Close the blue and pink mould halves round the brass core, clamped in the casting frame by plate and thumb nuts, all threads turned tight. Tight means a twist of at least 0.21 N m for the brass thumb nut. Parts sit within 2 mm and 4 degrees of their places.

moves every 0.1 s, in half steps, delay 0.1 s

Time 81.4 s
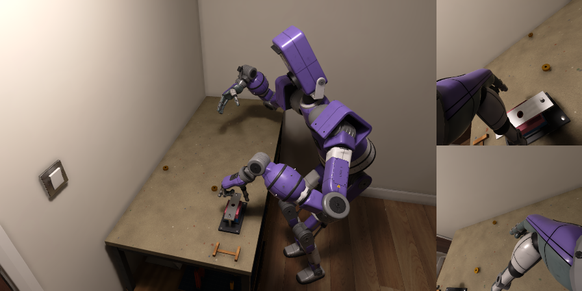C534 R507678600489551415416542536096t515488623i521606624m504606625r487607622e575701659 L506715474500600500596500472070t515512623i515399625m506456575r490460566e589696434

hold
L496500512501494507500t500491501i500502500
L489500526502488514500t500486501i500507500
L485502539503482521500t500484501i500509500
L481504551505476527500t500486500i500507499
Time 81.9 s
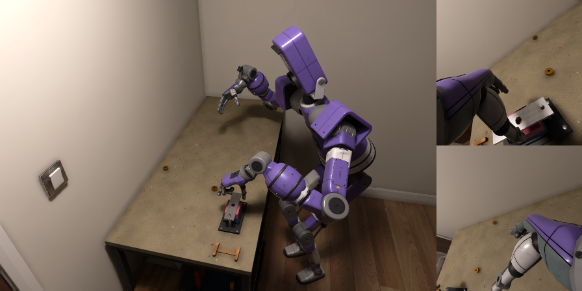C534 R507678600489551415416542536096t515488623i521606624m504606625r487607622e575701659 L502716480487599501598513483050t515497624i515408626m506456575r490460566e589699436

L475506564505470531500t500486500i500509499
L469506576504464529500t500487500i500511500
L461512588504460515500t500495500i500512500
L455518594505456498500t500497500i500505500
L455518587507458481500t500498500i500505500
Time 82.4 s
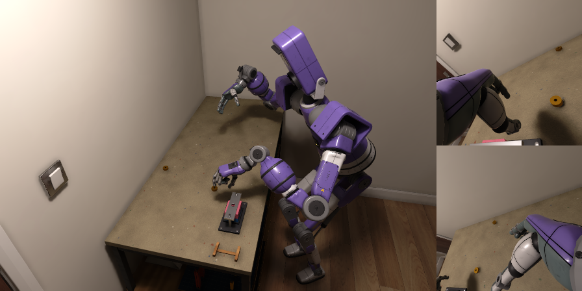C534 R507678600489551415417542536096t515488623i521606624m504606625r487607622e574701659 L493718499474597498595526515031t515485624i515422625m506456575r490460566e576714456

L459520578507464468500
L465528565506470465500t500497500i500505500m500500499e418480589
L471534553505476471500t501487498i501515497m500500497r500499498e438468558
L482540531502486483500t500498500i500503500m501500500r500500501e468476520
L496542509t500503501i500495501m500500501r500500501e493490492
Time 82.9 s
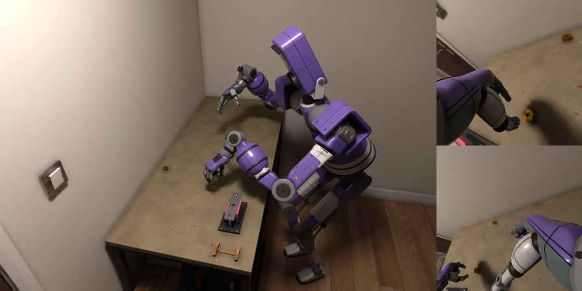C534 R506678601489551415417542536096t515488623i521606624m504606625r487607622e575701659 L485728516500600499591500541019t516477624i516431625m507456573r490460565e556710476

L501528498501498498500e504498487
L501508498e503500495
Lt500501500
hold
L500502500
L499512502
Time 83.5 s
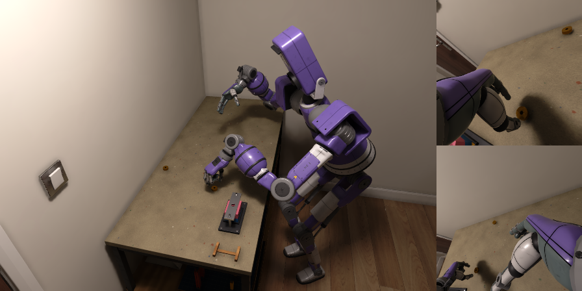C534 R507678600489551415417542536096t515488623i521606624m504606625r487607622e574701659 L486730515500600500591500541027t515482625i516424626m506456574r490460566e557710474

L498524504
L497532505
L497538505
L499536506
L500530504
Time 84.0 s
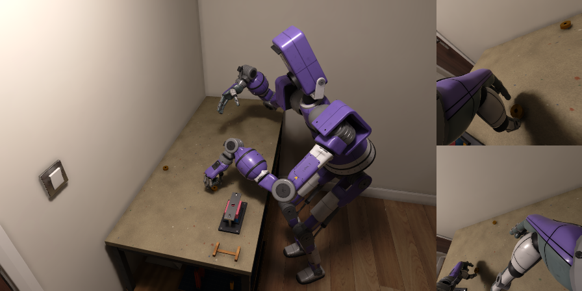C534 R507678600489551415416542536096t515488623i521606624m504606625r487607622e574701659 L485739517500600500591500541027t515482625i516424626m506456574r490460566e559713476

L499518502
hold
hold
Lt500497500i500504500
Lt500494500i500506500
Li500507500
